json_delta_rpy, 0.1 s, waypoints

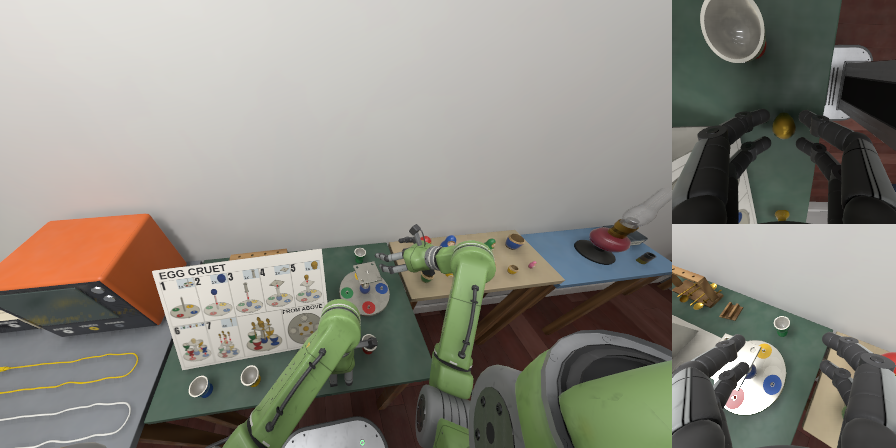R 526 -260 977, 68 35 -64, 45 -89 0, 86, tips 18 -51 147, 18 51 146, -18 52 146, -18 -51 146. L 289 -48 838, 0 0 -100, -100 4 0, 32, tips 18 24 146, 18 -24 146, -18 -23 147, -18 23 147. Base. Camera 113 -14 1529, 72 -11 -69, -16 -99 0

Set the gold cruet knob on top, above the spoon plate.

{"right": {"position": {"x": -0.4, "y": 0.3, "z": 0.1}, "rotation": {"roll": -0.1, "pitch": 0.0, "yaw": -0.2}, "thumb": {"thumb_x": 0.0, "thumb_y": -0.4, "thumb_z": 0.0}, "index": {"index_x": 0.0, "index_y": 0.5, "index_z": 0.0}, "middle": {"middle_x": 0.0, "middle_y": 0.1, "middle_z": -0.1}, "ring": {"ring_x": 0.0, "ring_y": -0.1, "ring_z": -0.1}}, "left": {"position": {"x": 1.1, "y": 0.4, "z": -9.5}, "rotation": {"roll": -0.1, "pitch": -0.1, "yaw": 0.0}, "grip": 0.19, "thumb": {"thumb_x": 0.0, "thumb_y": -0.6, "thumb_z": 0.0}, "index": {"index_x": 0.0, "index_y": 2.0, "index_z": 0.0}, "middle": {"middle_x": 0.0, "middle_y": 1.0, "middle_z": 0.0}, "ring": {"ring_x": 0.0, "ring_y": -1.0, "ring_z": 0.0}}, "base": {"forward": -0.3, "left": 0.3, "turn_left": 0.0}}
